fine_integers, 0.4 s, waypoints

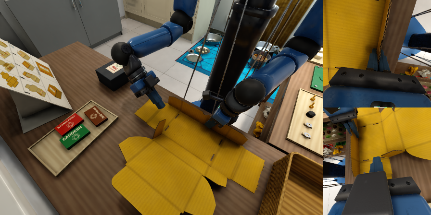R 440 -89 866, 0 74 -67, 100 0 1, 0. L 344 90 791, 0 -26 -97, -100 0 0, 7. Base. Camera 736 127 1308, -51 -36 -78, -60 80 2
43968,-8869,86592,-17262,-17288,-7736,0,34353,8978,79091,20837,-20784,2793,712,0,0,0

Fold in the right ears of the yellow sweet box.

34648,-11171,85633,-17227,-17268,-7672,0,34361,8976,78568,20854,-20769,2744,79,12,2,-2
